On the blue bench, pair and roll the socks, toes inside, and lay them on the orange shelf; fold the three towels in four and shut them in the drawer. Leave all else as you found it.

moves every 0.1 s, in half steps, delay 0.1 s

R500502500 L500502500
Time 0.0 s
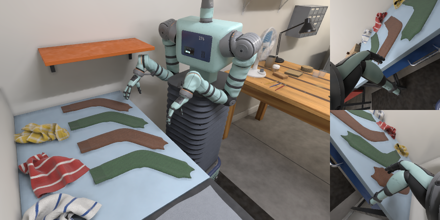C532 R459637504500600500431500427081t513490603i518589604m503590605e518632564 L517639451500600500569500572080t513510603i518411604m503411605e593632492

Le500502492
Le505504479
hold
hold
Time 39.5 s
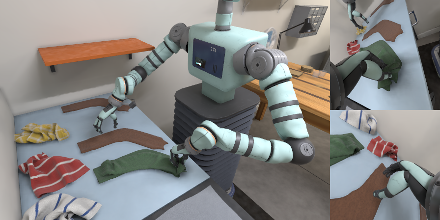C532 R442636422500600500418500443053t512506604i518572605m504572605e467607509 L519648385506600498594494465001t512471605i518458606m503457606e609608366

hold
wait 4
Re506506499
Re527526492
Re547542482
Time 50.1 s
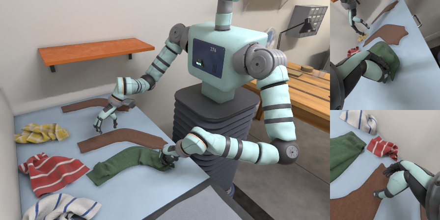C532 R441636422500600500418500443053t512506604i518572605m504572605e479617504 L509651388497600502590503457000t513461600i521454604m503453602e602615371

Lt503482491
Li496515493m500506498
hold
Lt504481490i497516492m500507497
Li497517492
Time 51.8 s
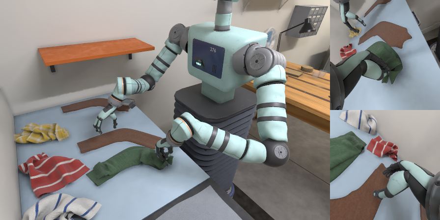C532 R441636422500600500418500443053t512506604i518572605m504572605e479617503 L505644390520597490588477458000t510460602i517455605m502455604e586609364

L497494505495500489500
Li499519490
L502502501500500500500
hold
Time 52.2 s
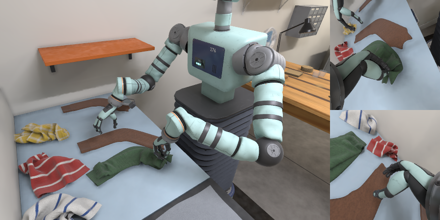C532 R441636422500600500418500443053t512506604i518572605m504572605e479617503 L505643390523597489587474459000t510460602i518455605m502455604e583608363

hold
hold
hold
hold
hold
Lm502508496
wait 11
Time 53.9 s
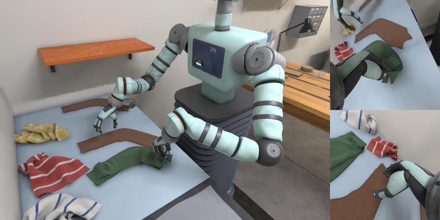C532 R441636422500600500418500443053t512506604i518572605m504572605e479617503 L505643390523597489587474459000t511460602i518456605m503454604e583608363

hold
hold
hold
hold
hold
Lt506478488
hold
hold
hold
Li498520490m501510495
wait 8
L492500504495500489500
L484500508491500479500
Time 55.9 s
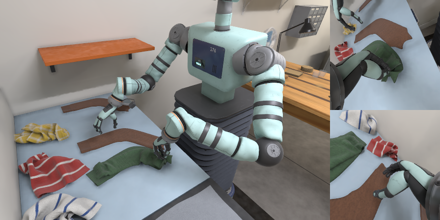C532 R442636422500600500418500443053t512506604i518572605m504572605e479617504 L504643390527596488586471459000t511459602i518456605m503454605e580607362

L483500510489500477500
L483500510489500477500
L484500508489500477500
L484500508489500477500
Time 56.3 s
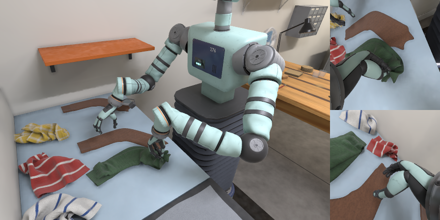C532 R441636422500600500418500443053t512506604i518572605m504572605e479617503 L501643391543588480580452462000t511459602i518456605m503454605e566602362

L485504511489500477500
L483506510487500476500
L483508510487500476500
L483508510489500477500
